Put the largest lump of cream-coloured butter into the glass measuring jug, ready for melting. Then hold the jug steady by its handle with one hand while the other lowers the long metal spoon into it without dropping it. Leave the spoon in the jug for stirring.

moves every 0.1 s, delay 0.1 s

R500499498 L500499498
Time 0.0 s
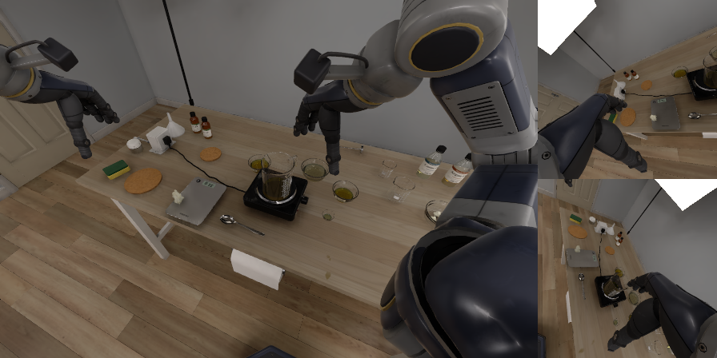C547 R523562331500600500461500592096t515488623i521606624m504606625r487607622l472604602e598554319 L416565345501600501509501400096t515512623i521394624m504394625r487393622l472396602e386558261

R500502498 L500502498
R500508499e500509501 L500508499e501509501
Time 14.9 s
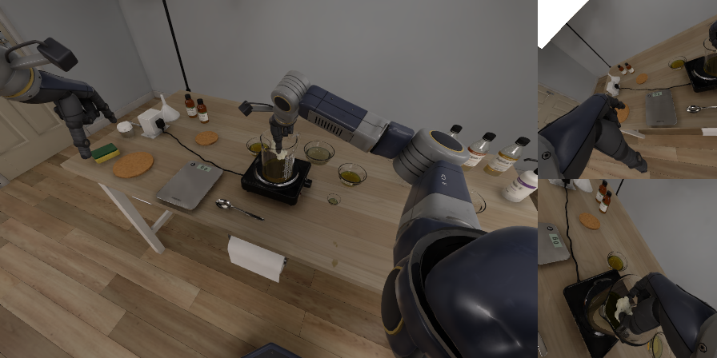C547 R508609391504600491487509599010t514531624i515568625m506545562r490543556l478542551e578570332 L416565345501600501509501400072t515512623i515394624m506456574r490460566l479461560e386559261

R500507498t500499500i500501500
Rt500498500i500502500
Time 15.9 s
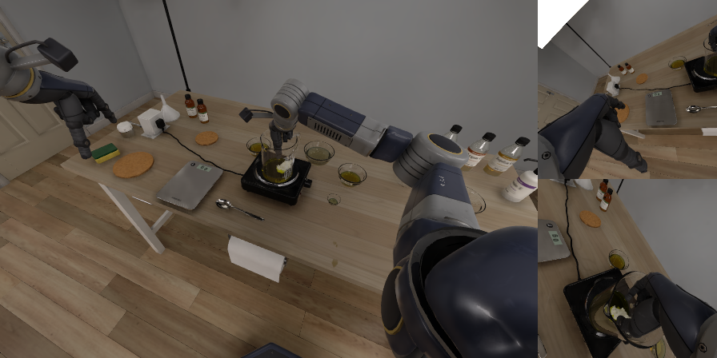C547 R508612391504600491487509599019t515524624i515571625m506543572r490541564l479540556e579571332 L416565345501600501509501400072t515512623i515394624m506456574r490460566l479461560e386559261

R499500500m500500502r500500501l500500502
hold
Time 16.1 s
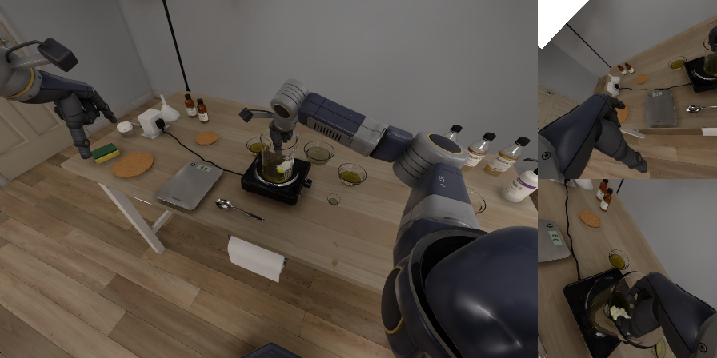C547 R508612391504600491487509599019t515524624i515571625m506543573r490540565l478539559e579571332 L416565345501600501509501400072t515512623i515394624m506456574r490460566l479461560e386559261

hold
hold
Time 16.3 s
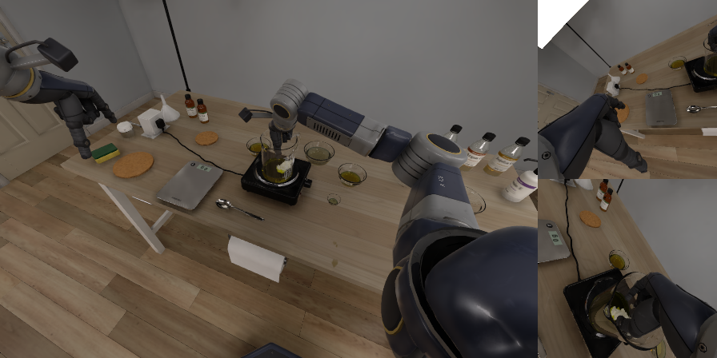C547 R508613391504600491487509599019t515524624i515571625m506543574r490541566l478539559e579571332 L416565345501600501509501400072t515512623i515394624m506456574r490460566l479461560e386559261

R500493498 L505504499500501500500t500492501i500508501
R500485498 L511510500500502500500t500488501i500511501
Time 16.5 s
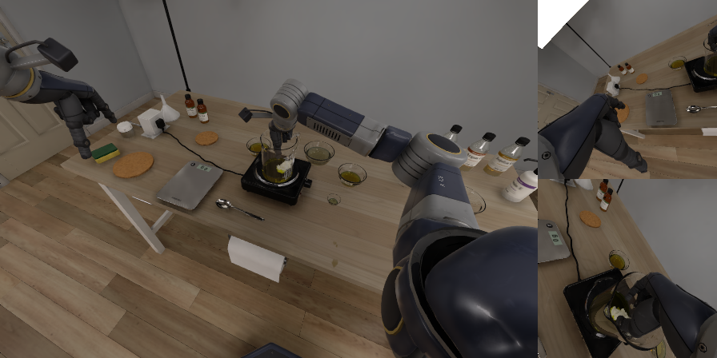C547 R508612391504600491487509599019t515524624i515571625m506543574r490541566l478539559e579571332 L417566345501600501508501400071t515512623i515395624m506456574r490460566l479461560e386559261

R501474499 L519518502500503500500t500487501i500512501
R502465500e498483502 L526526503500505500500t500489497i500513491
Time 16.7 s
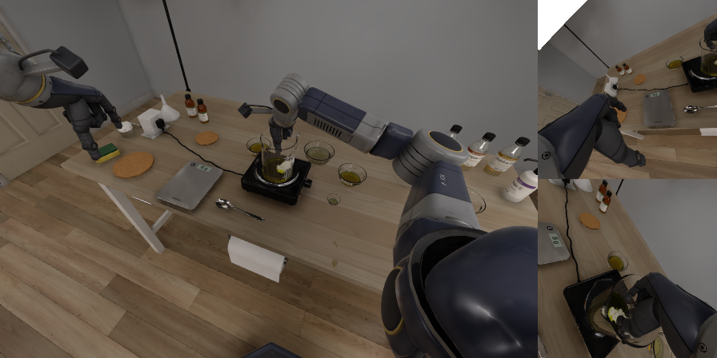C547 R508608391504600491487509599019t515524624i515571625m506543574r490541566l478539559e578570332 L420569345501600501507501400057t515503624i515404625m506456574r490460566l479461560e387560262

R507462501503499502500e506482498 L533533504500506500500t500489491i500514486
R514466503506499505500t500498500i500501500 L537537504500506500500t501487483i501512484
